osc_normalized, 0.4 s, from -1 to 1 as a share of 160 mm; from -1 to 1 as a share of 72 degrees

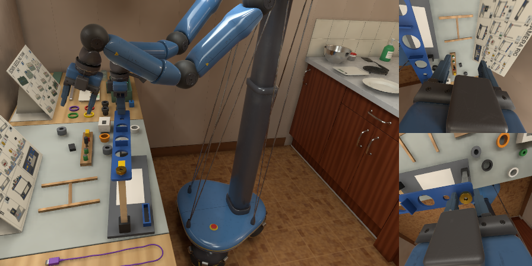R 556 158 258, 1 -1 -100, -6 -100 1, 38. L 694 337 368, 32 -8 -94, 93 -14 33, 67. Base. Camera 589 1246 813, -27 -81 -52, -96 26 8

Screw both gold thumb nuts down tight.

[-0.004, -0.001, 0.290, 0.000, 0.000, 0.060, 0.06, -0.187, 0.338, -0.127, -0.003, 0.086, 0.117, 0.07, 0.000, 0.000, 0.000]
